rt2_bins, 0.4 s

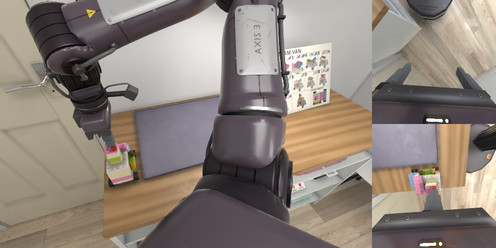R 411 -252 195, 0 0 -100, -70 71 0, 0. L 503 90 140, 0 0 -100, 0 100 0, 110. Base. Head -63 43. Camera 92 -74 545, 33 -65 -68, -89 -45 0

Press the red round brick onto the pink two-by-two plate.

0 130 128 132 128 128 128 254 128 128 128 128 128 128 0 128 128 128 128 128
